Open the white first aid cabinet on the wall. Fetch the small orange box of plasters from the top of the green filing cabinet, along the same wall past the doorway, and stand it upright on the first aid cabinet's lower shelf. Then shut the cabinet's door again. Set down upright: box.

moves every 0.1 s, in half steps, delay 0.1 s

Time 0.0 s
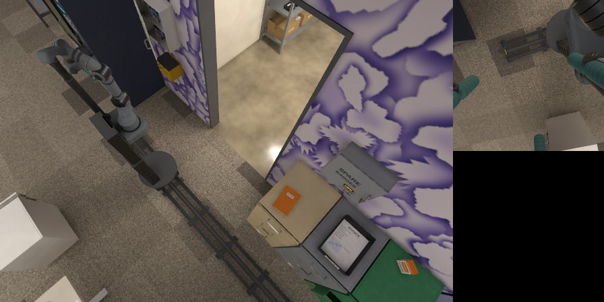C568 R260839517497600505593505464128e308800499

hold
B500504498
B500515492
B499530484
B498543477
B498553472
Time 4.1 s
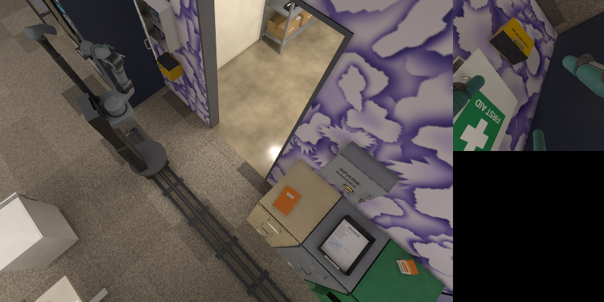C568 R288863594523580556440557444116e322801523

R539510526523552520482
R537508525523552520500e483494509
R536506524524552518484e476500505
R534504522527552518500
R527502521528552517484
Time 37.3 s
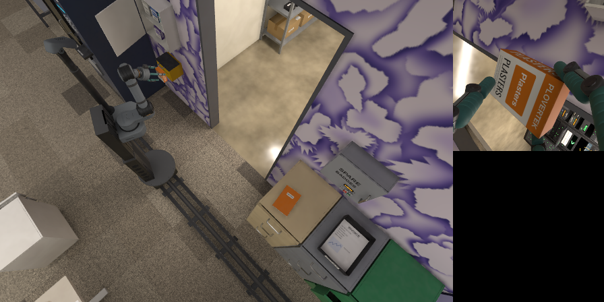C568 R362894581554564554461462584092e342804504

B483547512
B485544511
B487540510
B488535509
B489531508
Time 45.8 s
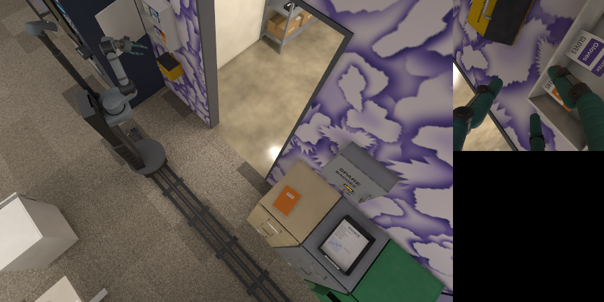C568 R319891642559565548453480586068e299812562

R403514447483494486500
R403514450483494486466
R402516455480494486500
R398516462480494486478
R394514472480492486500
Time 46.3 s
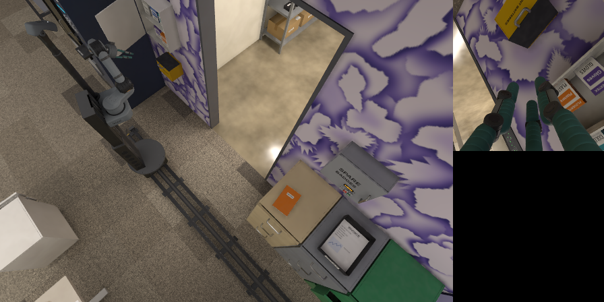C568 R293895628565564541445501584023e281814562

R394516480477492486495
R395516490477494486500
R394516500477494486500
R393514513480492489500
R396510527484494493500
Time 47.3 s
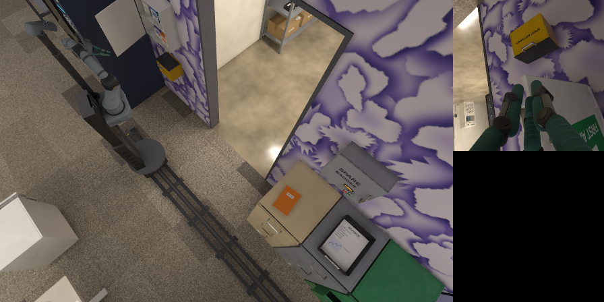C568 R244901640572562530442533574014e234836578

R551498583
R545498563
R530498543
R514498522
hold
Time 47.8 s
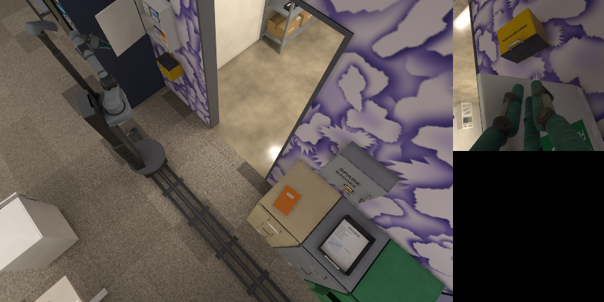C568 R253901656572562530441532574014e236844588

hold
hold
R514500489500498500500
R528500477
R538498473500496500500
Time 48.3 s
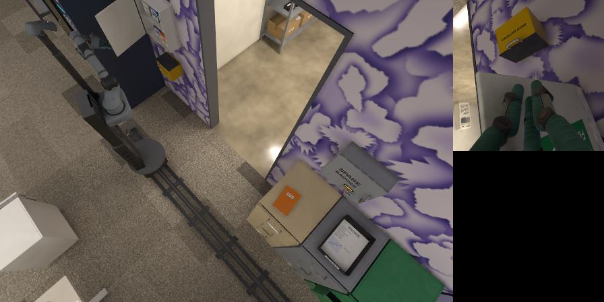C568 R255901655572562532440532573014e238842588

R539500471500496500500
R543500467500496500500
R550500465500496500500
R567500460500496500500
R583500455499496501500
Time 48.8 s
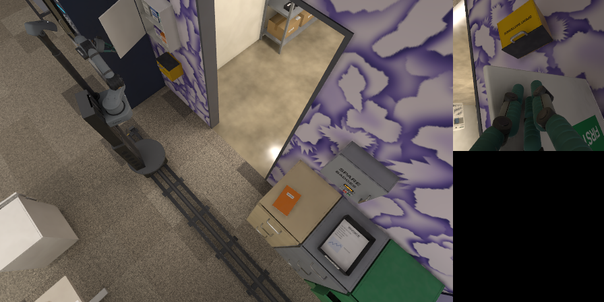C568 R268901647570561536437531571014e251831582

R591500458499494501500
R594500463499494501500
R597500469497494500500
R597500475497494500500
R599502485499494499500
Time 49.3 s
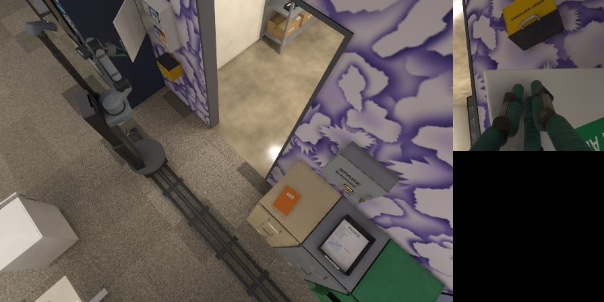C568 R293901637568562540432531566014e271820572

R600500492500494500500
R600500497499494501500
R600500503499494501500
R599500513500494500500
R598500520500492500500
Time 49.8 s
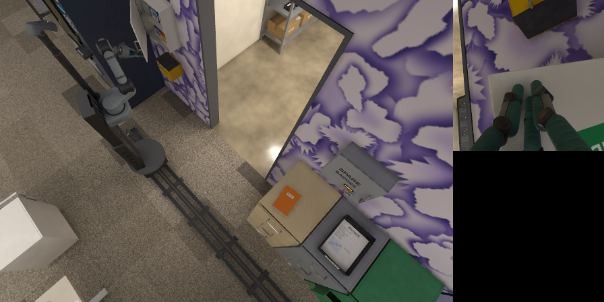C568 R320901637565562544428531562014e291815566

R597500527500492500500
R592500531500492500500
R578500532500494500500
R564500532500494500500
R553498532
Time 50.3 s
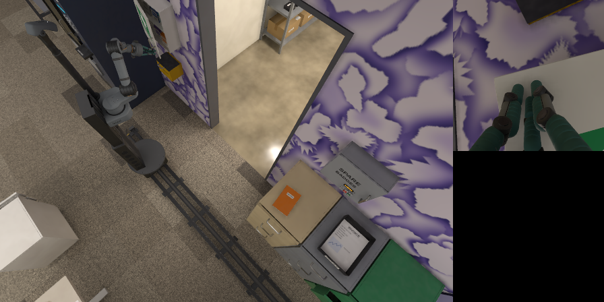C568 R344901645562562548424531557014e307815566

R547498529500496500500
R539500526500496500500
R533500524501496499500
R526500519
R520498517
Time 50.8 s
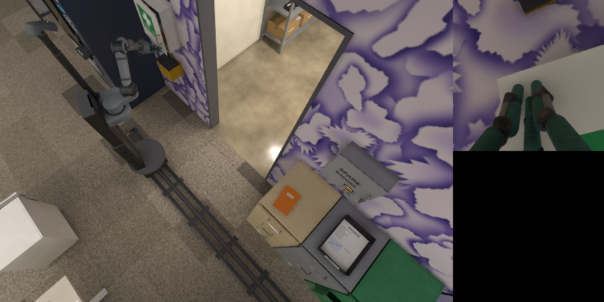C568 R356901652560562550422532554014e315818569

R517498514500498500500
R514500511
R507500507
R503500503
hold
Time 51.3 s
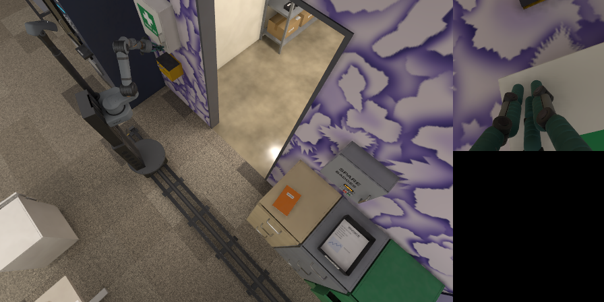C568 R359901655560562551422532553014e317819570

hold
R483496486500498500506
R464490468500498500540
R447482454500500500540
R437476447500502500540
R433472446500500500540
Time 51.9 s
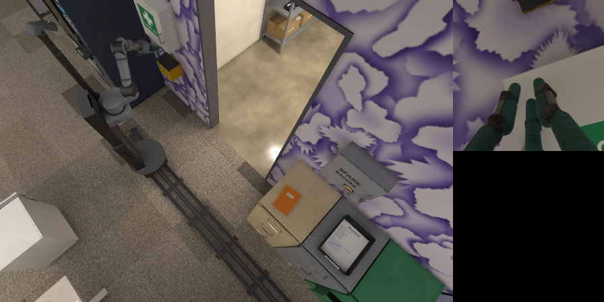C568 R353898649559562551421532553027e314816565

R433470446500500500540
R436470446499502501540
R440470450497502500540
R453476460499502499540
R466484472499500499540
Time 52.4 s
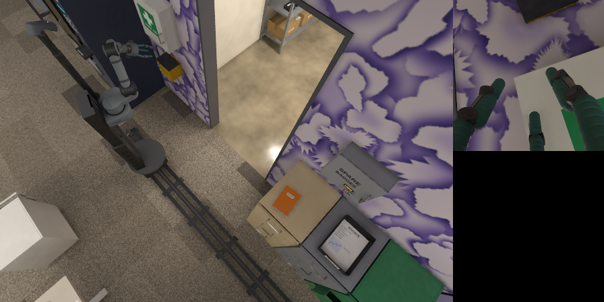C568 R335890635559562552421531553071e307808553

R483492486499500501540
R494498494499502501539
hold
hold
hold
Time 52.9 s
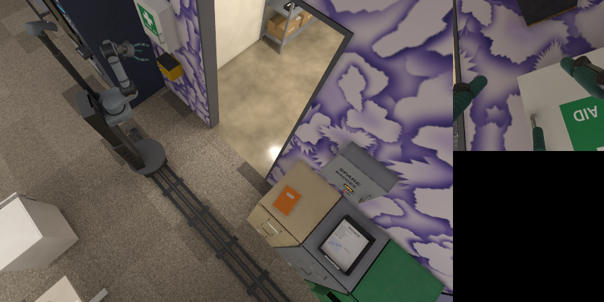C568 R331888630560562551422531553116e306806550

hold
hold
hold
hold
hold
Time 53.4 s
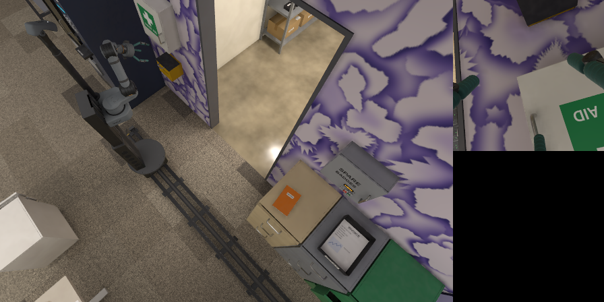C568 R331888631560562551422532553128e306806550

hold
hold
hold
hold
hold
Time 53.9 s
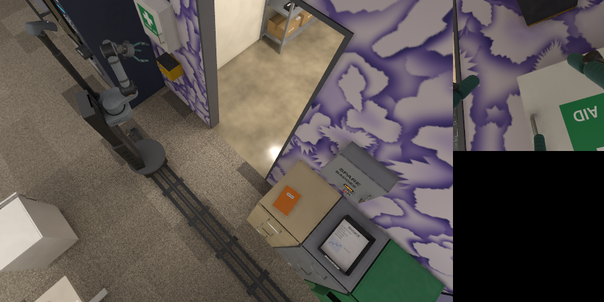C568 R331888631560562551422532553128e306806550

done
